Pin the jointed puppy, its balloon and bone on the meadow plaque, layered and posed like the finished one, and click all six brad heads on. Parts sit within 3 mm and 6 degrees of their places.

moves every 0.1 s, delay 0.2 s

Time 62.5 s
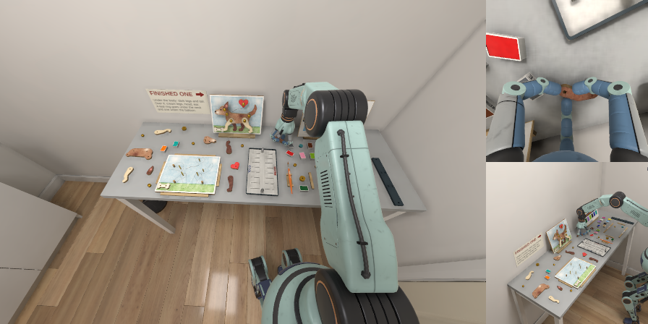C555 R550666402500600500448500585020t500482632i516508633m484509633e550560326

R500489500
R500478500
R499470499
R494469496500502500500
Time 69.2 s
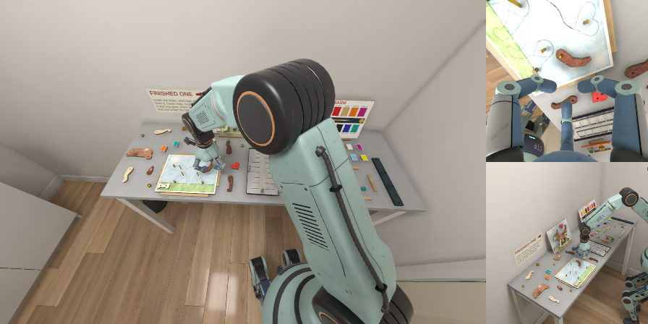C555 R467649349500600501582500558036t500474633i523513632m477513633e514534296

R525509492500491499500
R514515496500496499500
R506517499
R502511500
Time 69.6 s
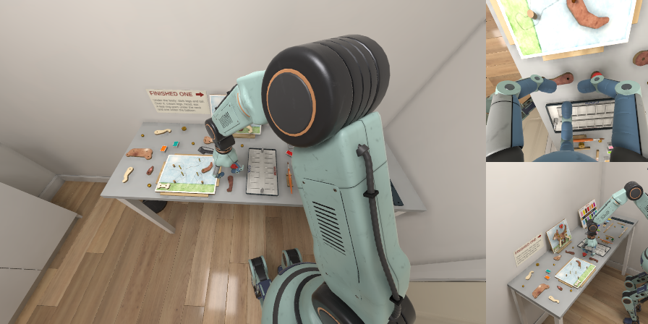C555 R483651344500600500565500576036t500474633i523513632m477513633e521527294

hold
hold
hold
R499513500
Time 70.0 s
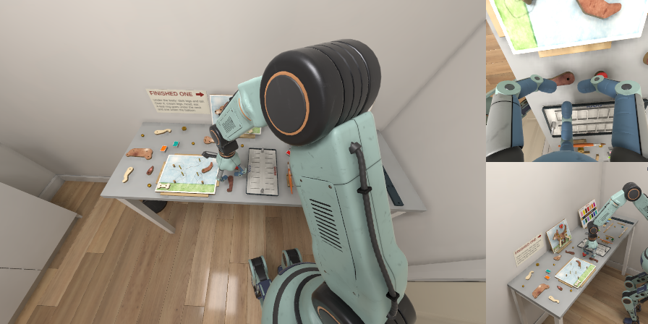C555 R484655344500600500564500577036t500474633i523513632m477513633e521529295

R499526500
R499526500
R499517500
R500509499
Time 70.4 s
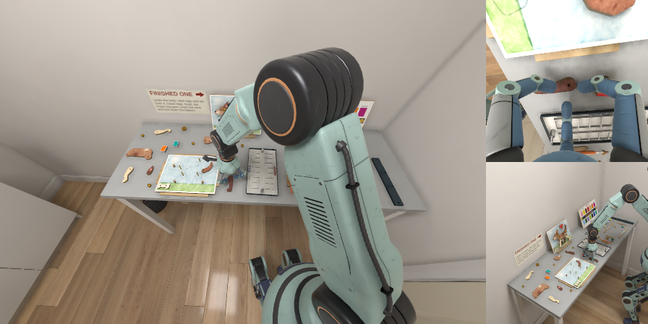C555 R484662344500600500564500577036t500474633i523513632m477513633e519532298

R500503500
hold
hold
Rt500505500i496498500m505497500
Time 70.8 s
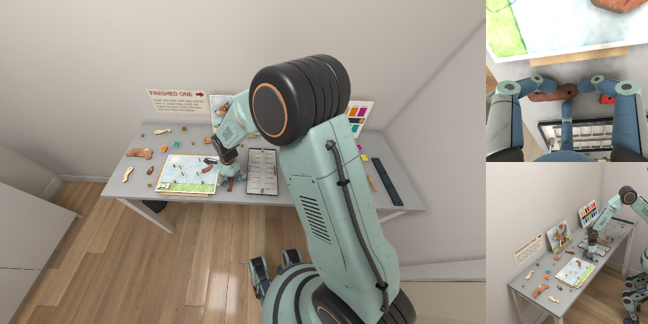C555 R484666344500600500564500577036t500474633i523513632m477513633e518535300

hold
Ri496498500
Rt500503500i496498500m505497499
Rt500503500i496498500m505497499
Rt500501500i496498500m502499500
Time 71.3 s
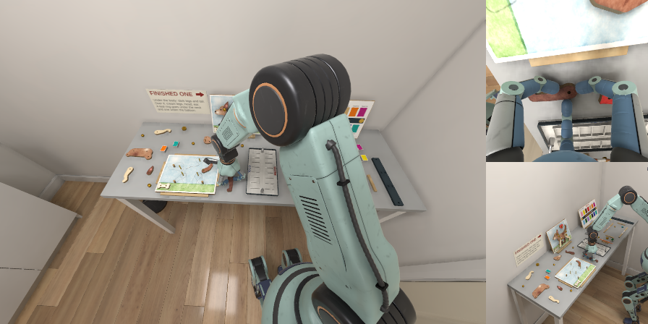C555 R484665344500600500564500577027t500479633i519511632m481510633e518535300

Rt500500499i499499499m502499499
Rt500501498i497498498m504498497
hold
Ri498499499m503498498
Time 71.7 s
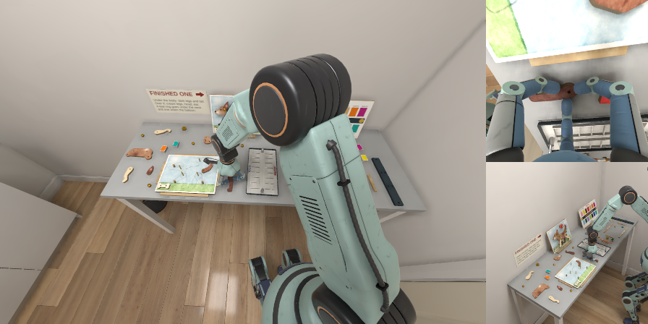C555 R484665344500600500564500577024t500479633i517510633m483510634e518535300

hold
hold
R500495500
R500488500
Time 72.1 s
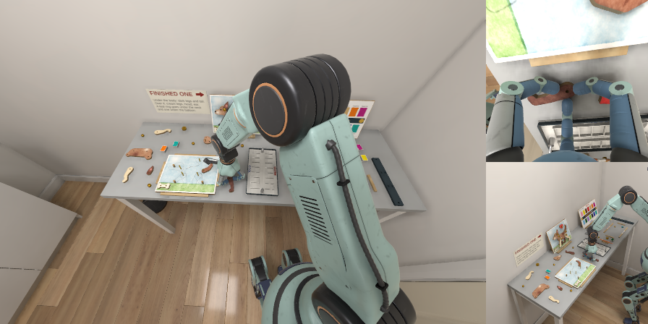C555 R484665344500600500564500577024t500479632i517509632m484510633e518535300

R500477499
R499469499
R495469500499499500500
R488475501499496500500
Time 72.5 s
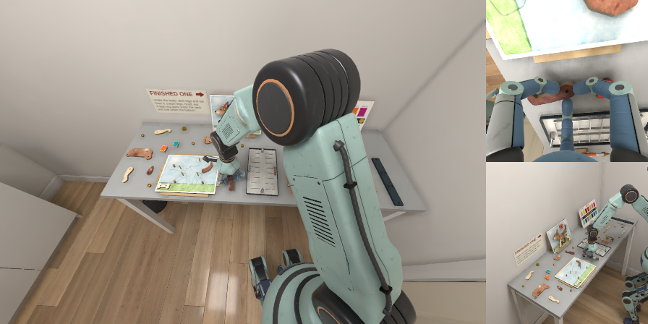C555 R484660344500600501564500576024t500479632i517509632m484510633e519532297

R477483502500493500500
R468490502500489500500
R455496503500485500500
R443499504500482500500m502497498
